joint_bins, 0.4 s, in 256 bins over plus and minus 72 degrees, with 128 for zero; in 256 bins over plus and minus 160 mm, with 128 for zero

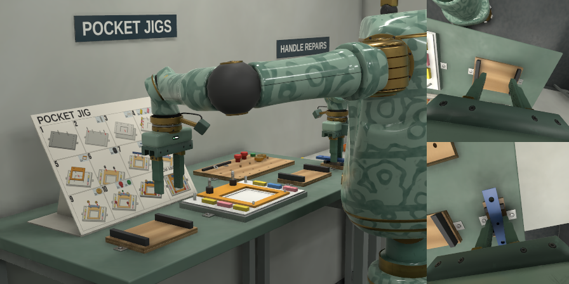R joints 80 107 -106 116 99 -70 -129, 240 -530 33, 0 0 -100, -35 -94 0, 23. L joints 91 50 -92 99 118 -103 61, 487 264 126, 0 0 -100, 35 94 0, 50. Torso joints 360. Base. Camera -39 1518 479, 31 -93 -19, -95 -32 -2

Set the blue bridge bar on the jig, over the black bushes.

128 129 132 131 131 123 134 0 128 128 128 128 128 128 128 116 128 128 128 128
